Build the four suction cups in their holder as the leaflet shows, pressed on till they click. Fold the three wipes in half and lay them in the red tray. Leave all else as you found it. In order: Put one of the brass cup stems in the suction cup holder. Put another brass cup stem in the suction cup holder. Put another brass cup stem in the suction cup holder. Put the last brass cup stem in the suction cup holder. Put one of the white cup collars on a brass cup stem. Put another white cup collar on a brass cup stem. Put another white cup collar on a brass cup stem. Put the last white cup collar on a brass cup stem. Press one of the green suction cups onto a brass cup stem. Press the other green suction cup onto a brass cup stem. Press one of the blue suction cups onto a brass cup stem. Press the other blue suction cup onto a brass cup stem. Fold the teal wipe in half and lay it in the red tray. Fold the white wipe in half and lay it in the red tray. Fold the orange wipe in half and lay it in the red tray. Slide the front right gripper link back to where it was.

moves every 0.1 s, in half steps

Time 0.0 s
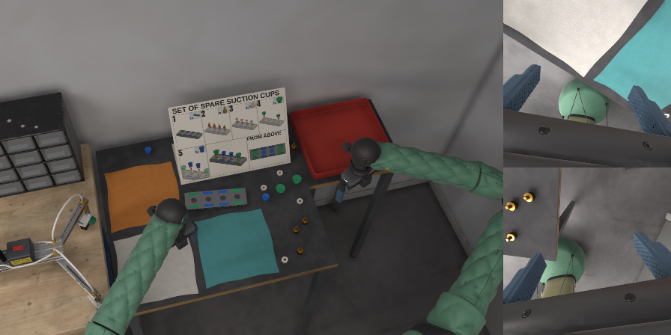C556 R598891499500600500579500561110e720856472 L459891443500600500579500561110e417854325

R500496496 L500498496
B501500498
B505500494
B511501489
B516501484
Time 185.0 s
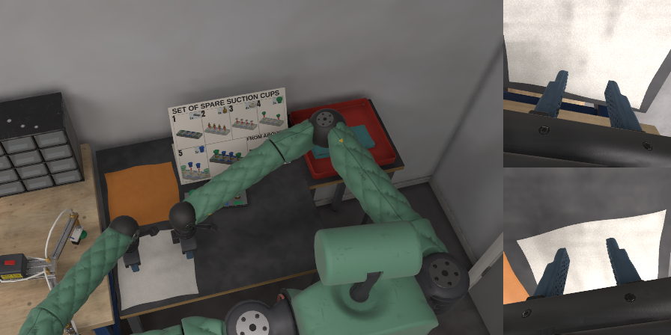C556 R463922458500600499526499403047e572827513 L421923447501600500526500404047e383833332

R479540491 L477540491
R485538492 L483540492
R489534493 L489534495
R491528493 L493526495
R494520497 L495520495
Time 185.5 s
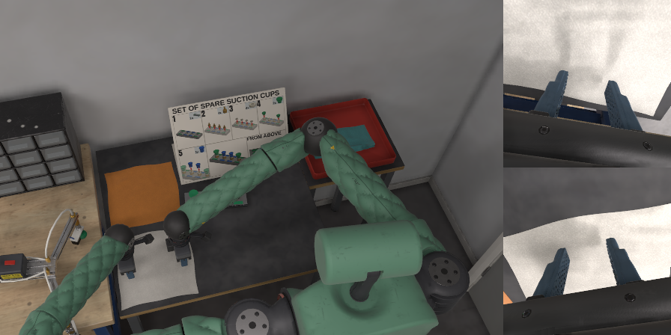C556 R459932456500600499526499403047e566834510 L417933445500600500527500404047e383833331

R496514498 L496512498
L500504498
hold
R502496498
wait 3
R504498498 L504498500
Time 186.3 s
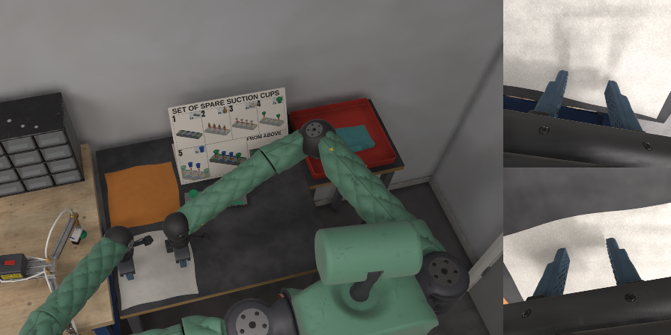C556 R458933456500600499526500403047e565836510 L416935445500600500527500404047e383833332

R506498501 L506498501
R506498501
hold
hold
R502504498 L502500500
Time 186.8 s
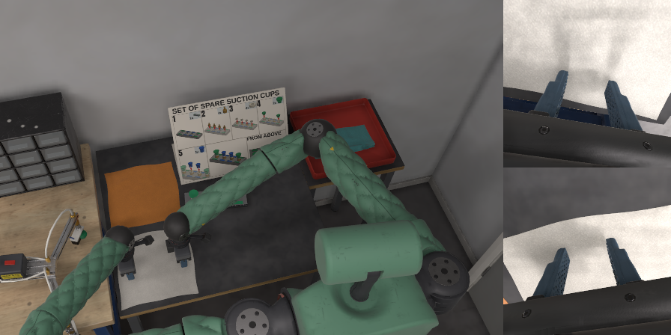C556 R459934456500600499526500403047e566836510 L417935445500600500527500404047e383833332

R502510498502498500500 L500504500
R502512500 L500506500
R502508500 L500504500
R502506498 L502502500
R502504498 L502500498
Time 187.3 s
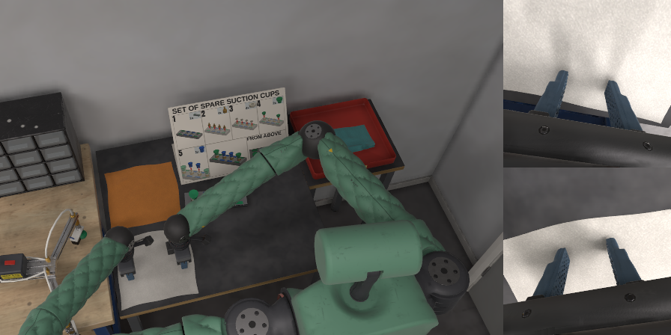C556 R459937456500600500527500404047e565837510 L416937446500600500526500404047e382833333

L502500498
L502498498
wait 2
R502498498
R502500498 L502500498
R502502498 L502502498
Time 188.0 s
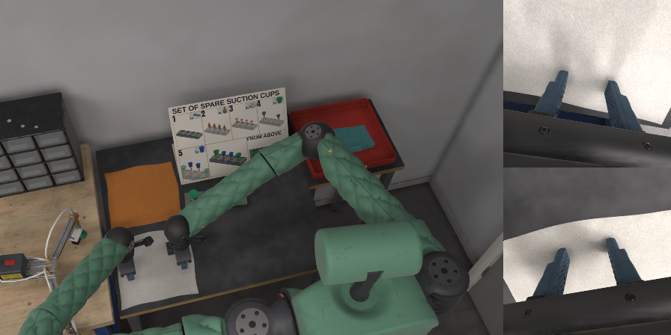C556 R459938456500600500527500404047e565838510 L416938446500600500527500404047e382833334

R502502498 L502502498
R502502498500500500497 L502502498
R502504500 L502502498498500500497
L502504498498500500496
R502502500500502500496 L502502498
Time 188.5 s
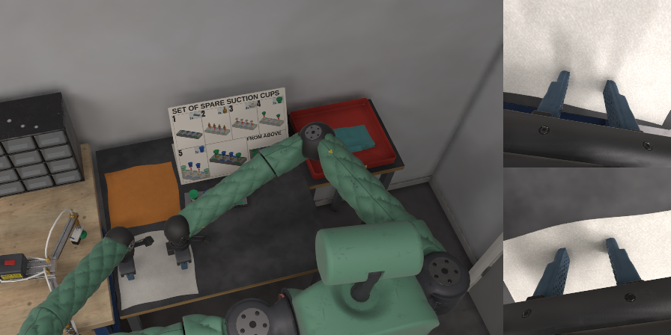C556 R459938456500600500527500404047e565838509 L416938446500600500527500404043e382833335

R502502498500500500492 L502502496500500500497
hold
hold
hold
R504502500500500500495 L502502498500500500493
hold
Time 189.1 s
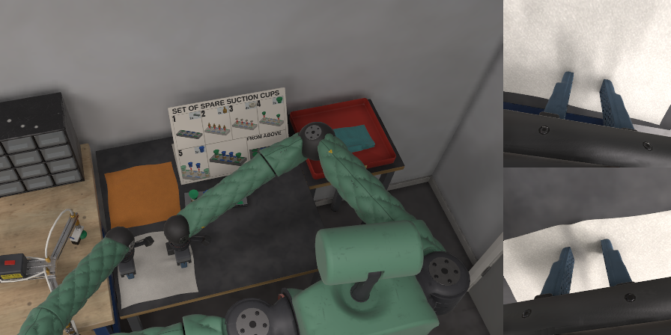C556 R459938456500600500527500404035e565838509 L416938446500600500526500404034e382833334

hold
hold
R502502498500500500493 L502502496500500500494
hold
hold
L502502498
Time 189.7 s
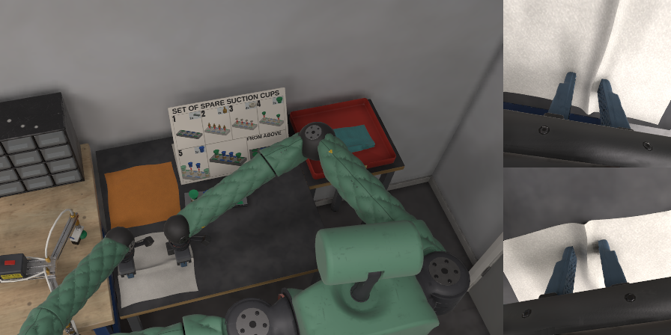C556 R459938457500600500527500404029e565838509 L416938446500600500526500404029e382833334

R504502498500500500494 L502502498500500500494
hold
hold
hold
R502502498500500500494 L502502498500500500493
hold
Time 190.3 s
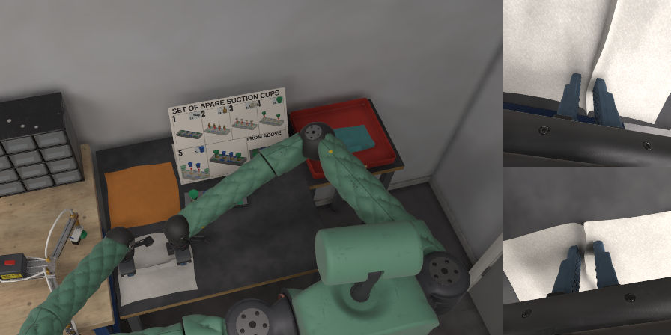C556 R459938456500600500527500404018e565838509 L416938446500600500526500404017e382833334

hold
hold
R502502500502500500493 L502502498500500500494
hold
hold
hold
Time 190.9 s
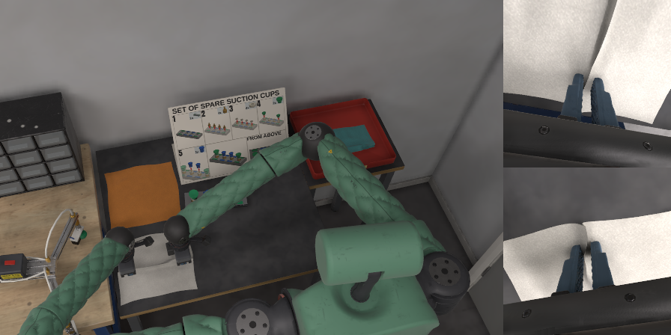C556 R459938456500600500527500404012e565838509 L416938446500600500526500404011e382833335

R502502500500500500497 L502502496500500500496
R502502500500500500504
hold
R504502500500500500490
L502502498500500500495
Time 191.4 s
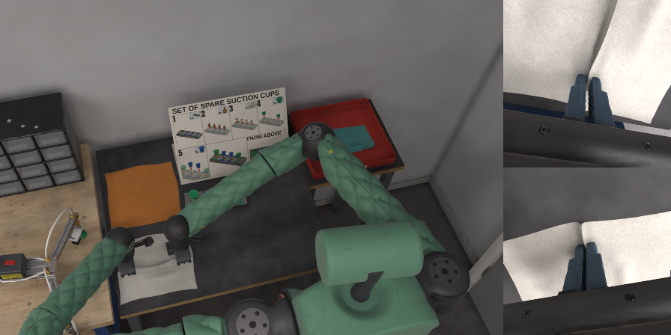C556 R459938456500600500527500404002e565838509 L416938445500600500526500404002e382833334

hold
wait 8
R504498498 L502496500
R504490498500502498500 L502488500
R502480498 L502478498
R502470498 L502470496
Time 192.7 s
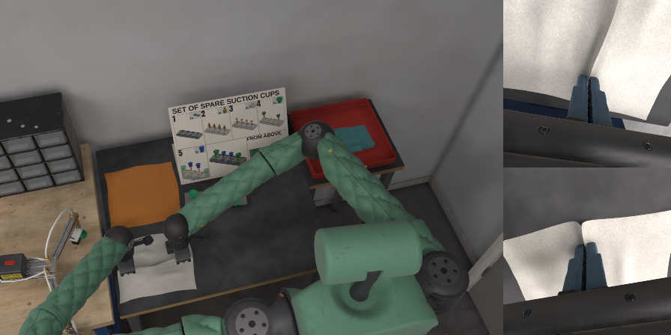C556 R459936457501600500526500403002e565837510 L416936446500600500526500404002e382833333

R504464498 L502464496
R504458498 L504456498
R502452498 L502450500
R502446500 L502446498
R502444500 L502446498
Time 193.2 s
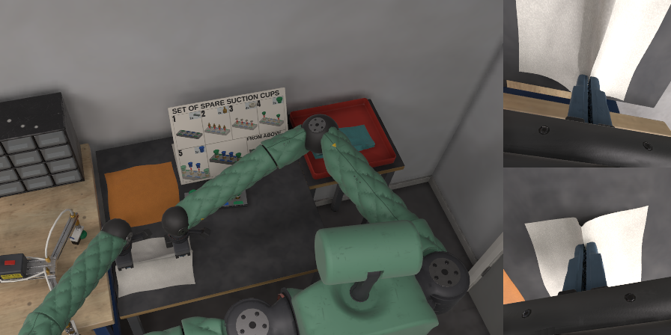C556 R459924457501600500526500403002e566831511 L416923445500600500526500404002e383833329

R502444498 L504444498
R504444500 L506442499500500502500
R508444501 L508444499
R514446500 L514446502
R518448502502500502500 L518448504
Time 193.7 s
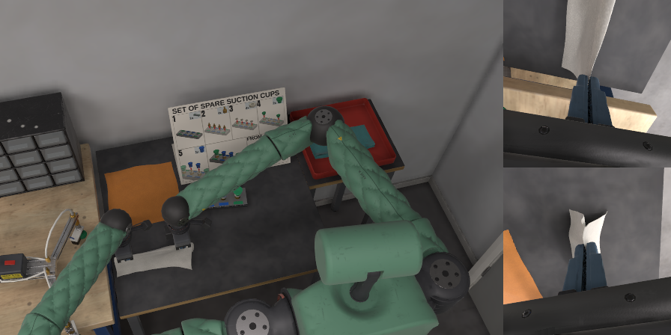C556 R460910457500600500526500403002e569823512 L418909446500600500526500404002e384833326

R520450504 L522450505
R524456505500500500500 L522456505
R522460503 L522460505
R520464502 L522464503
R518468502 L520466502
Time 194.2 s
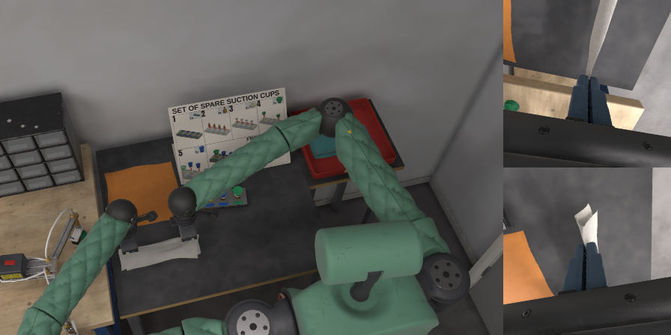C556 R465899459500600500526500403002e575816514 L423899447499600500526500404002e384832328

R518472502 L516472502
R516476500 L514476502
R512480501 L514478502
R510484501 L512482501
R508488501 L508488501
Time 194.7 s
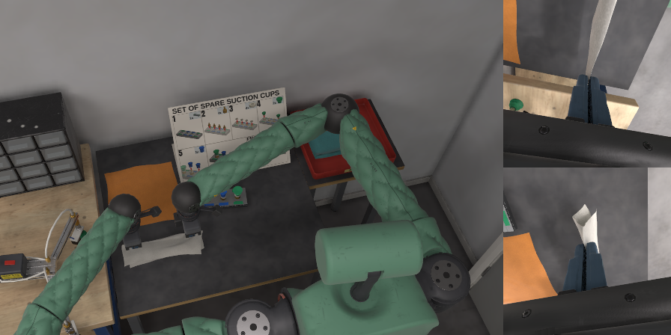C556 R468894459500600500526500403002e578813515 L426894448500600500526500404002e383831330

R504492498
hold
hold
hold
hold
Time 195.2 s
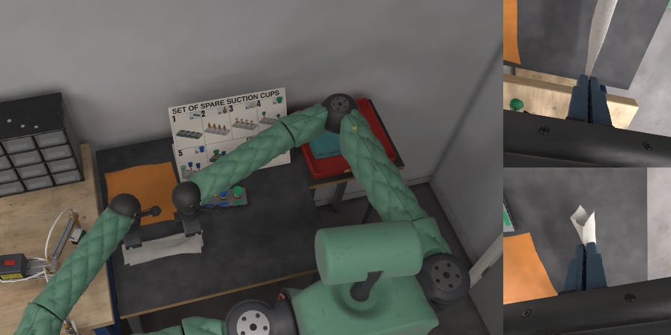C556 R468894459500600500526500403002e579813515 L426894448500600500526500404002e383831330

hold
hold
hold
hold
hold
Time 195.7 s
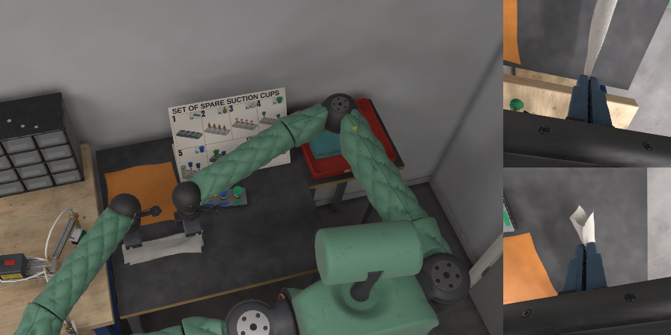C556 R468894459500600500526500403002e579813515 L426894448500600500526500404002e383831330

hold
hold
hold
hold
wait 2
R512496501 L512496501
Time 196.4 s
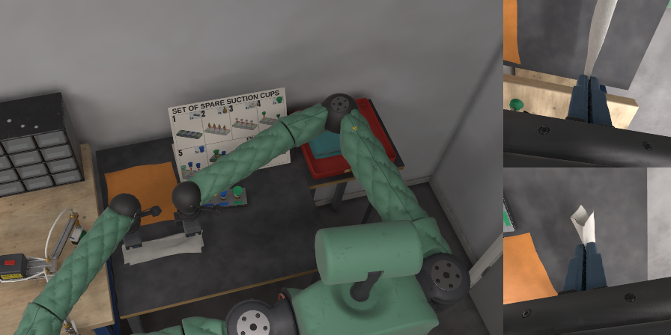C556 R468894459500600500526500403002e579813515 L426894448500600500526500404002e383831330

R521496507 L520496504
R531496510 L531496508
R539498513 L541496511
R548496518e538498515 L550496516
R558496519e544498515 L558496519
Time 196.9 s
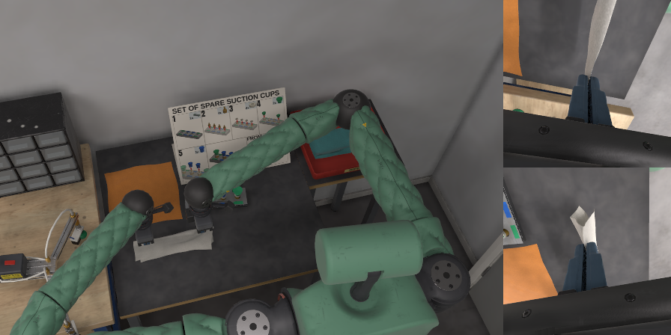C556 R476894463500600500526500403002e587812519 L434894451499600500526500404002e382829337

R568496522e558498519 L568496522e494478570
R579498526e568500520 L577496526
R587496531 L587494531
R593496533 L595496532
R595496534 L595496534
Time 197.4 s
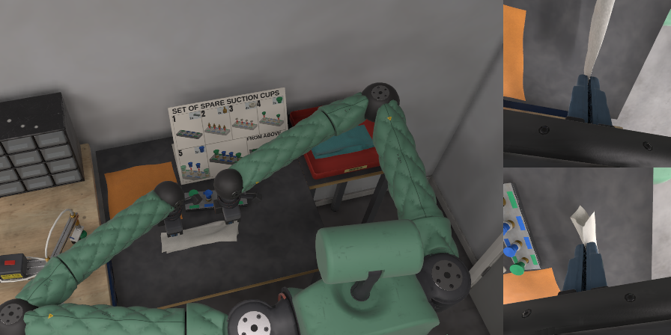C556 R499894471500600500526500403002e608810524 L457894460499600500526500404002e380823359

R593496531 L593496531
R591496531 L591496529500500498500e513478610
R591496531e594498505 L593496531e518476617
R591496531e595498501 L590496535e524480618
R592496535e599500498 L592496535e530482620
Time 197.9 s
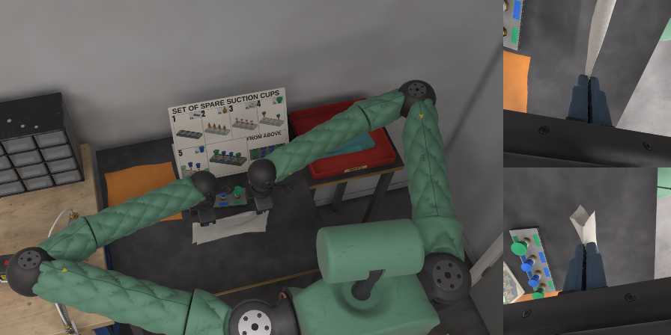C556 R521893480500600500526501404002e634808526 L479893468500600500526500404002e383817389

R592498537e601504494 L592496537e536486619
R588496539502500500500e598502490 L590496539502500500500e539488613
R588496541504500500500e598504486 L588498539504500500500e545490610
R588498541e599506482 L588496541e551492609
R588498541504500500500e599506478 L587496543504500500500e556494606
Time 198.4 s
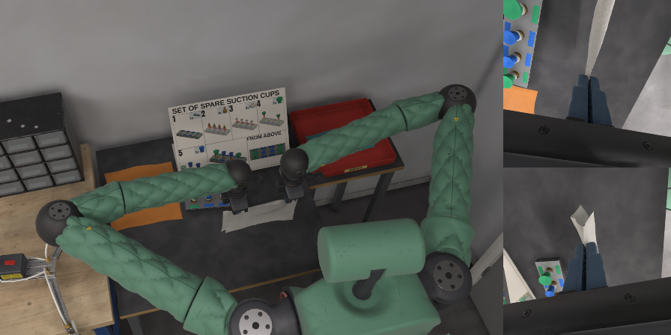C556 R547893492499600502526502404002e663808522 L504893480499600502527502404002e395812419

R585496545504500500500e598506474 L585498545504500500500e558496602
R585496549506500501500e598508470 L585498549506500501500e563498598
R583498548506500501500e593510467 L583496548506500501500e567500593
R583498548506500501500e591510463 L583496550506500501500e568500589
R583496550506500501500e590510459 L583498550506502501500e570500585
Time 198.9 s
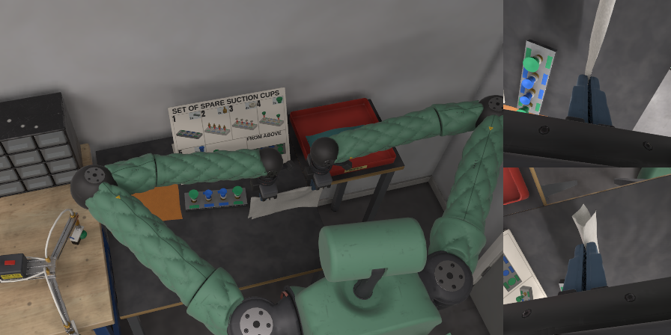C556 R569893505498600507526507404002e689809513 L527893494498600506526506404002e411810445

R583498550506500501500e586514456 L583498550508502501500
R582498552506502501500e584516454 L582498552508500501500
R582496552506500501500e580516451 L582496552508500501500
R579496550506500501500e572514452 L579498550506500501500
R578496552508500501500e571516450 L581498550506500501500
